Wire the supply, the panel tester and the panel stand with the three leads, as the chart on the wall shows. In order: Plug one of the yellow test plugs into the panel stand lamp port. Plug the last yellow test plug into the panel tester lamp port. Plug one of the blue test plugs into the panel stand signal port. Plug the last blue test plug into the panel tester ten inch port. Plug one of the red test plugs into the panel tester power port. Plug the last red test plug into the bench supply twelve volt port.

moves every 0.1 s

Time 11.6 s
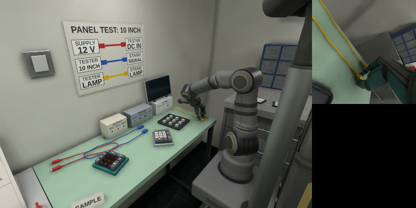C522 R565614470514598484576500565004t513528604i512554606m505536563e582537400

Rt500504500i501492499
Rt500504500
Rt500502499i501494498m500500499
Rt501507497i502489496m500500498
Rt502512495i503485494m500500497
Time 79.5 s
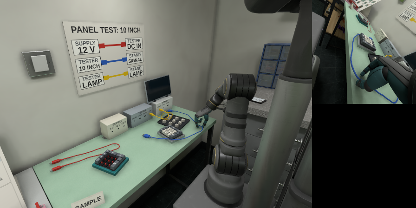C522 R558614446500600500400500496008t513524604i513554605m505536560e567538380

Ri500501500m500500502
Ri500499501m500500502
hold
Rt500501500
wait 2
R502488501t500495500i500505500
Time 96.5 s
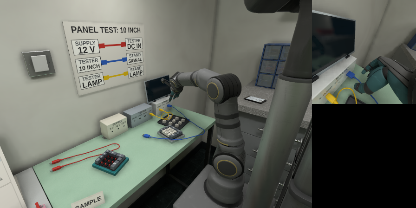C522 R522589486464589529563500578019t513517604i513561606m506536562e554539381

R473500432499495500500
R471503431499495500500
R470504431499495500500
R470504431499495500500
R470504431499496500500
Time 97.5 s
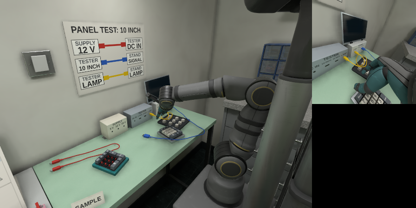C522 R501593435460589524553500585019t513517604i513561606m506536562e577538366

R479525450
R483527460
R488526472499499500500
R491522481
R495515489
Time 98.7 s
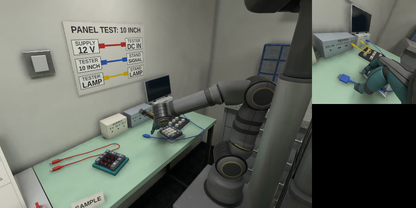C522 R496603420460589523551501586019t513517604i513561606m506536562e575538366

R486517511501494500500
R480525515501492500500
R478528516501491500500
R481526513
R485522510
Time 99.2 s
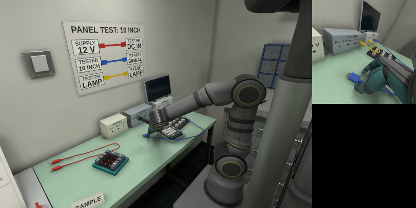C522 R489612425458589520543500590019t513517604i513561606m506536562e566537368

R491514506500498501500
R495508503
hold
Rt500502500i500497500
Rt500505500i500494500
hold
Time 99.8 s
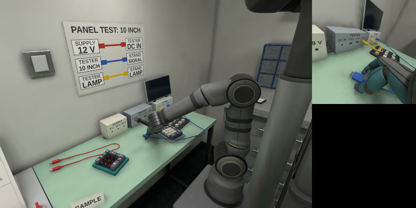C522 R487614426457588520542500591018t513518604i513561606m506536562e563537369

Ri500493499
Rt500504500i500492499
hold
Rt500503500
Rt500503500i501495500
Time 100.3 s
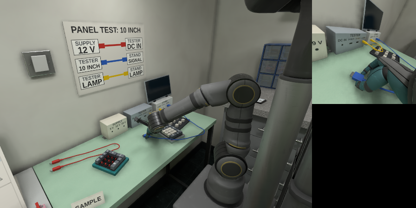C522 R487614426457588520542500591009t513524604i513555605m506536562e563537369

Rt500501500i500498500
Rt500506499i501493498m500500499
Rt501511497i502488496m500500497
Rt501513496i502487495
Rt501513496i502487496m500500497
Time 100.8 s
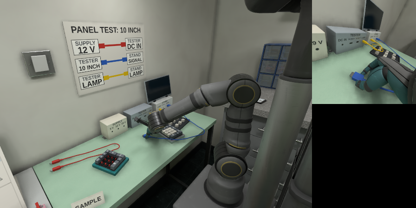C522 R487614426457588520542501591007t513524604i513552605m506536559e563537369

Rm500500497
hold
Rm500500497
hold
hold
R500501494m500501498
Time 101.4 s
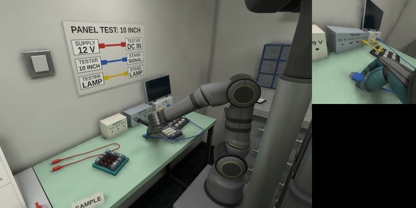C522 R487614426457588519542501591007t513524604i513552605m506536555e563537369

R500499484
R500496471
R501492461
R504480458t501511497i501490496m500501499
R507467461t500507498i500494498
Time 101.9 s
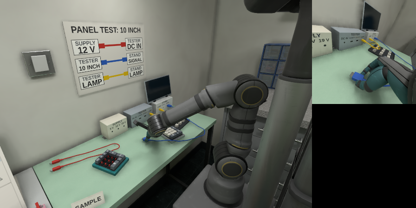C522 R487611414457588520542500591008t513525604i513552605m506538553e567537368

R509456472t501508498i501492498
R510450484t501509498i502491498
R510451493t501511497i502489496
R509456497t501512497i502487496e522504500
R507469499t501511497i501489496
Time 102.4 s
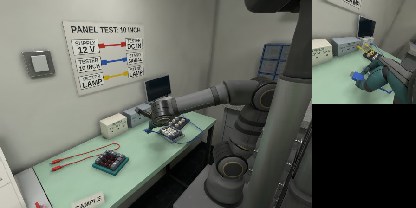C522 R491594409457588520542500591008t513525604i513552605m506538553e578538366

R504482500t501507498i501494498
Rt501505499i500495499m500499501
hold
Rm500499502
hold
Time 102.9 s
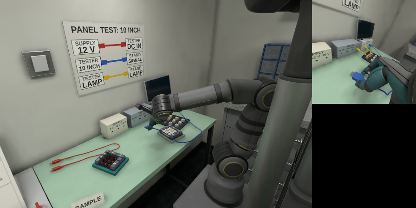C522 R492591408457588520542500591008t513524604i513553606m506537554e580539366

R501498502
R508490505
R518480511
R528473524500503500500
R533473538500507500500
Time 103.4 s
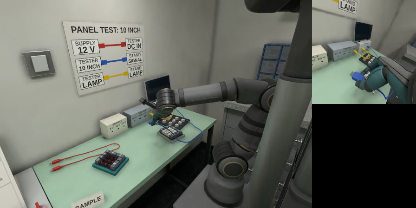C522 R497586412457588520543500590008t513524604i513553606m506537555e584540366

R532482554500510500500
R528494565500512500500
R523505572501513500500
R517513573501514501500t500507499i501492498
R504524569501514501500t500508498i501491497m500501499
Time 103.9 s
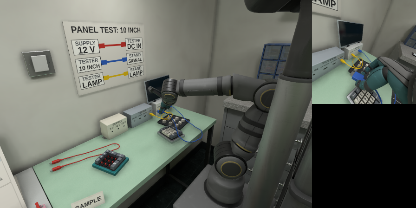C522 R506585436461588526557501582008t513524605i513553606m506537554e582540365

R489535561501514501500t500510497i502490496
R475544550501513501500t501511496i502489496
R465548540501512500500t501513496i502488496m500500499
R463544533
R464538528501505500500
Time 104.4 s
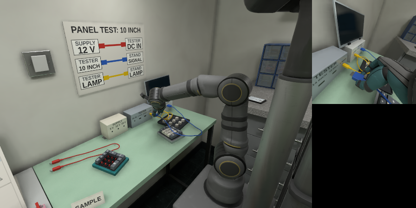C522 R496600454465588532568500573007t513525604i513552605m506538553e560537373

R470528523
R476519518i502487496
R484511512
hold
Rt500508498i501491498
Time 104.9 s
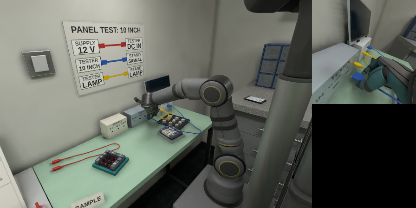C522 R489606459465588533569500572007t513525604i513552605m506538553e547539378

Rt500505499i501495499
R499500501500500501500m500500501
hold
hold
hold
R498500502501501499500
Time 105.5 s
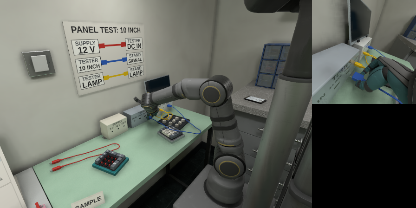C522 R489606459465587533569501572008t513524604i513553606m506538554e547540378

R497500504502502498500
R496500505
R496501505
R496500505
R496500504
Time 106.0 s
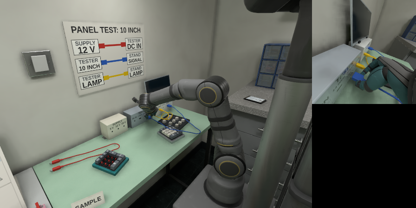C522 R487606461467587536571498571008t513524604i513553606m506538554e545540379

R495500504
R495500505
R495500504
Rt502507499i501493498m500500501
Rt502508498i501491497
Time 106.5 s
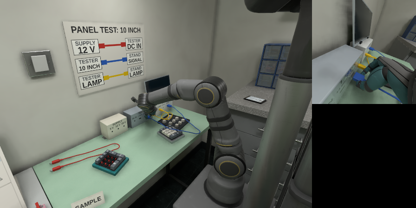C522 R486606462467587536571498571008t511525604i513553605m506538554e543541379

Rt503510498i501489497m500500499
Rt504511497i502488496
Rt504512497i502487496
Rt504513496i502486495
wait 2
R497500502t505521492i504479491
R496500503t506528487i506472486
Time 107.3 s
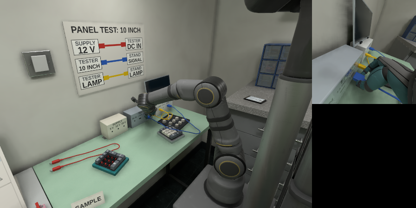C522 R486606462467587536571498571007t512526604i513552605m506538553e543541379

R495500503t506529487i506471486
R494500504
R493501504i506471485
R493501504
R492501504
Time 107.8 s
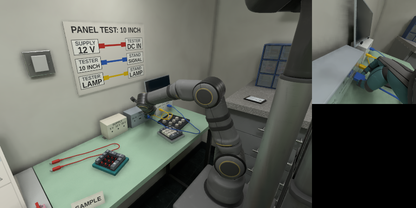C522 R485606462467587536571498570005t511527604i513553605m506538553e542542380

R492501505
R491502505
R490502505
R491501505
R491501505
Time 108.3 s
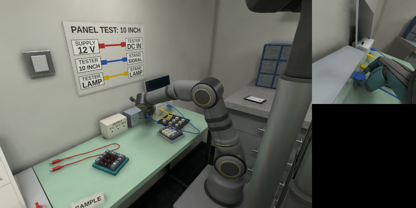C522 R484606463467588536571498570005t510528603i513553605m506538553e540542381

Rt505527488
hold
hold
hold
R496501503
R498501502
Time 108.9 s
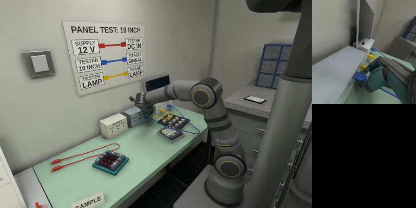C522 R483606464467588536571498570005t507528603i513554606m506538553e540543381

R499501502
R501501502
R502500501
R502500501
hold
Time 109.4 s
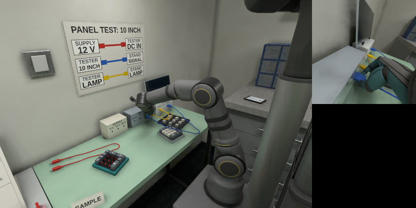C522 R484606463467587536571498571005t509527603i513553605m506538553e541542380

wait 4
Rt503515495i503484494
Rt500501500i500500501
Rt500499500i500501500
Rt500499500i499501500
Rt501499499i500501499
Rt501498500i500502500
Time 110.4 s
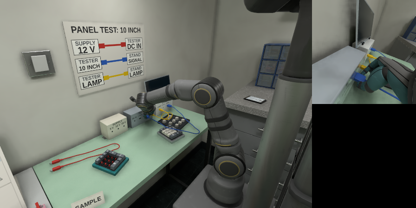C522 R484606464467587536571498571010t509524604i512555606m506538553e541542380

Rt502494500i500506499m500499503
Rt503493501i500504500m500499506
Rt503496501m500499506
Rm499500505
Rm499500504
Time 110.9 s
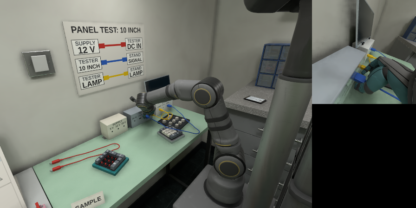C522 R484606464467587536571498571017t512518605i513560605m506536559e541542380

Rm500500502
Rm500500502
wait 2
R504490496
R508480492499499500500
R510473490498496499500
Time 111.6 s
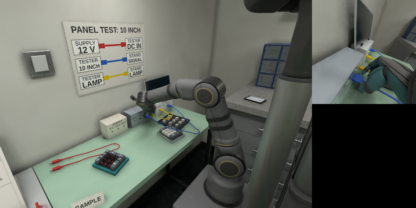C522 R485603462466587535570498571017t512518605i513560605m505536562e543541380

R510473491497492497500
R509475493496487495500
R509477494494482493500t500498500i500502500
R510478492493477491500t500492500i500508500
R512479489492473489500t500487500i500513500
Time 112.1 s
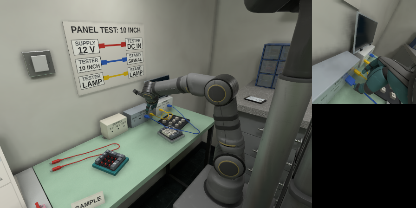C522 R489594459468592523555498583024t512514605i513565606m505536562e551539377

R514483484493470487500t500484500i500516500
R515488480493469486500t500482500i500517500
R515493477494468485500t500486499i500513499
R516497475495468485500
R516500475496468484500
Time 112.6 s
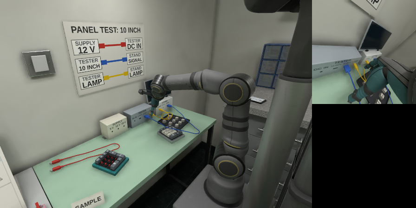C522 R495590450480598505518499598054t512493604i513584605m505536562e561537372

R516503474498468484500
R515504474499468484500
R514506474500468484500e529502492
R514507474501468484500
R514508474503468484500
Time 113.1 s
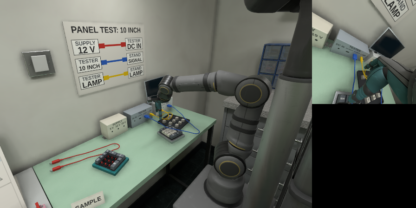C522 R501592440499600501476499597055t512493604i513584605m505536562e572537368

R513508475504470485500
R513509476504472486500
R512509478504476488500
R511510480504479490500
R511512480504484493500
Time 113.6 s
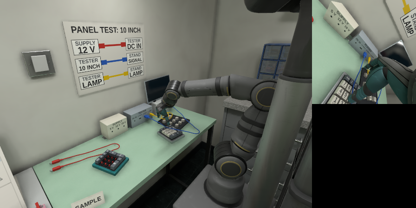C522 R507596432514599509446500584055t512493604i513584605m505536562e582539366

R512515480503489495500
R511517480501493497500
R510516483
R507512489
hold
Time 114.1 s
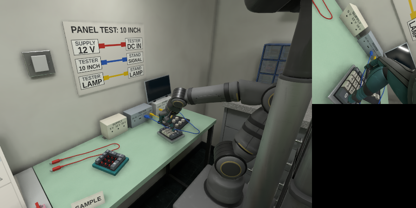C522 R510601426516598513439500579055t512493604i513584605m505536562e589542363

hold
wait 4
Ri500503499
Rt501494498i501510496m499503509
Rt501486494i503519491m498523530
Rt499480489i505525486m498555533
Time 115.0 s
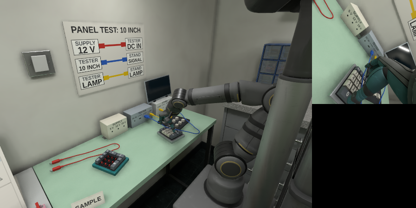C522 R511601425516598512439500579066t513487602i514591603m504540575e589542363

Rt498482487i504518488m499567517
Rt500489490i503512490
Ri501508492m501524494
Rm500510495
Ri500500498
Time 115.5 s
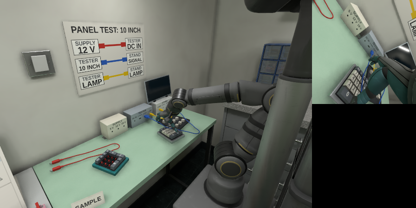C522 R511601425516598512439500579080t513469589i518612589m504608592e589542363

Ri500498501m500502499
Rt500504504i498493506m500490504
Rt501510509i496487511m500452502
Rt501516512i496483512m501433482
Rt502516510i497484509m502444468
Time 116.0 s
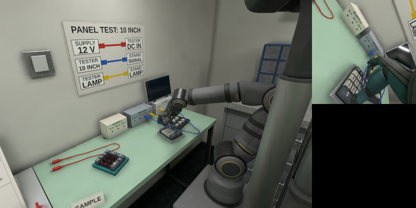C522 R511601425516598512439500579080t513478597i514600599m503564593e589542363

Rt502511506m502473472
Rt500506503
Rt498503501i500498501m500498495
Rm500499497
Re503501504
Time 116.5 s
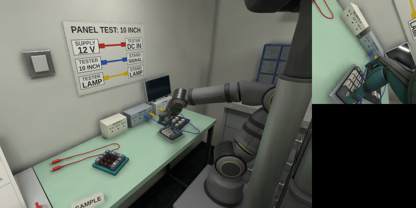C522 R511601425516598512439500579061t513489603i513589604m505537563e589542363

Re505502508
Re507503512
R501500499500498500500t500506501i500495501
R503500497500493500500t500512501i500490501e516507510
R506500495500486500500t500512501i500489501
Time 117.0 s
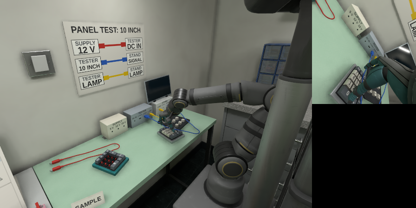C522 R511601425516598513436500577049t513497604i513581605m505536563e592543366

R507500494500479500500t500509500i500488500
R508499493500472500500t500506499i500487500
R509500492500466500500t500504498i500488500
R510500491500461500500t500508499i500488500
R510500491500458500500t500511500
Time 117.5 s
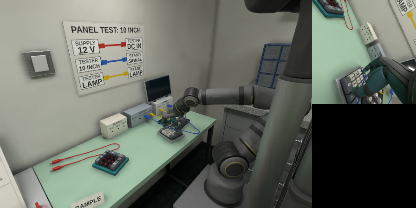C522 R514601422510598518412500548028t513509604i513563605m505536563e604551371

R510500491500456500500t500511500
R510500491500455500500t500504500i499500500
R510500491500455500500t500507499i500490498m500500499
R511501491500455500500t499500500i500499500m500501500
R511502491500455500500t500503500i500499500
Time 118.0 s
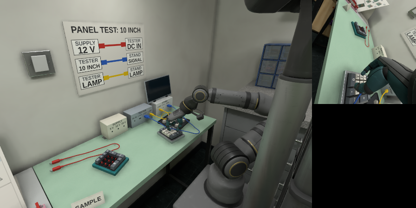C522 R518601419498598521400500492016t513518604i513557605m505537562e616566385

R510503492499457500500t500504500i500498500
R509504493500460500500t501517496i502483495m500500498e501522528
R507505495500465500500t500502500i500501500m500499500e497510519
R506507496500471500500e496500509
R504511497500478500500m500500501e496496503
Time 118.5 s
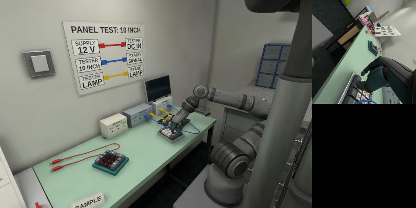C522 R521603416488598518415499447010t513523604i513556605m505536562e618575395

R503516498500485499500e497495500
R501519500e499497499
R500519501e500499500
R499515502
R499510502
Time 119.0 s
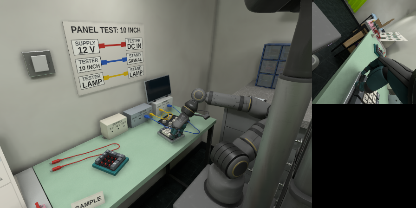C522 R522609416487598517421500439013t513521604i513558605m505537562e617574395

hold
hold
hold
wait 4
R499502502499499502500
R498504502498499503500
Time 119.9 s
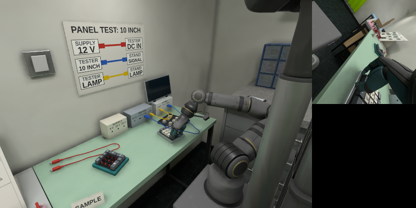C522 R521610416487598516421499439013t513521604i513558605m505537562e617575395

R498505503e500502500
R499505502e499497497
hold
hold
R497505500499501500500
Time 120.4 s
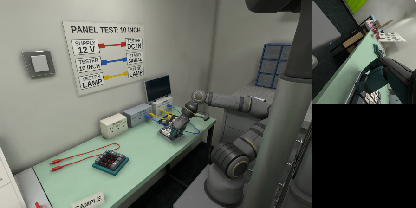C522 R521611416485598515421497439013t513522604i513558605m505537562e617574395

R495505499499502500500t499499501e498492495
R492505498499505500500
R490505497500507500500
R486506496500510501500
R483506494500512501500t499504500
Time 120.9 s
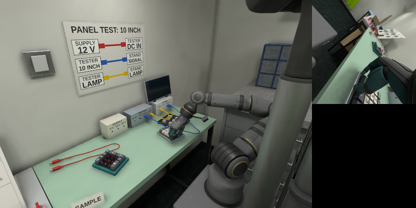C522 R519610415487598517416498445021t513513605i513558605m505537562e616570392

R480506492499514501500t499507500
R478506491499515501500t500513499
R477505490499516501500t500519498
R477505490499516502500t502524498
R477505490499517502500t504526497
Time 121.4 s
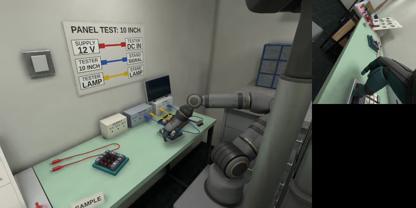C522 R512611412491598519407499463028t509507605i513558605m505537562e612563388

R477505490499516502500t505528496
R477505490499516502500t505530495
R478505491499515502500t506532493
R481505492499513502500t507530493
R484504493499510502500t508525493
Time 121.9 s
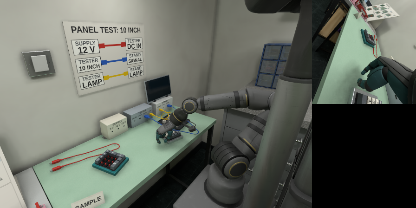C522 R505612409495598520402498482000t514535601i513558605m505537562e606555382

R489502495499508502500t503502499
R493500497499506501500t499486504
R495500498t497483505
Rt498487503
hold
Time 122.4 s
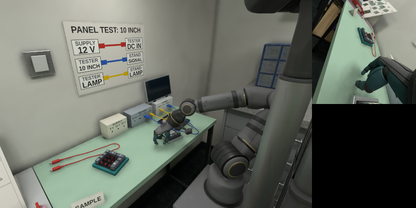C522 R503612407495598520401497489011t513523604i513558605m505537562e604552380

Rt499497501
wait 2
R500490501t500494500i500506500
R500479501t500488500i500512501
R502470503499498503500t500484500i500516501
R505466507497496505500i500511500
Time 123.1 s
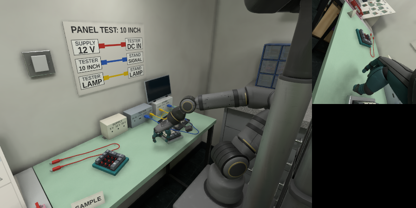C522 R503607408495598520401497489029t513511605i513569606m505537562e604552379

R511469513493492509500
R517474521490488513500e528537529
R524482528487485516500e532550536
R529489534486483518500
R532494536485482519500
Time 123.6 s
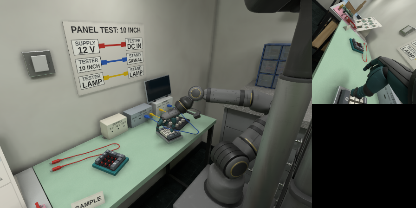C522 R508598414477597506405479476039t513504605i513574605m505537562e614566389

R533497537485481519500e517551529
R531499536486482519500e509540524
R528503533487484517500e503528519
R523510529490487514500e500519515
R518519523492491510500e499511510
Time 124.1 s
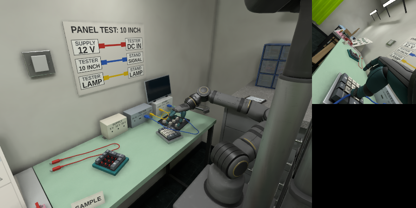C522 R519597427456588481420453463039t513504605i513574605m505537562e618581399

R512527515495494506500e498502505
R506530508e498496501
R501528503e498493499
R499522501e498493499
R499514500e499494498
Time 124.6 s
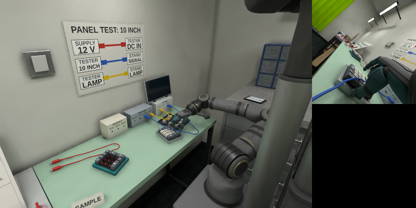C522 R522607430453585475425447461039t513504605i513574605m505537562e617581400

hold
hold
hold
hold
R498501499
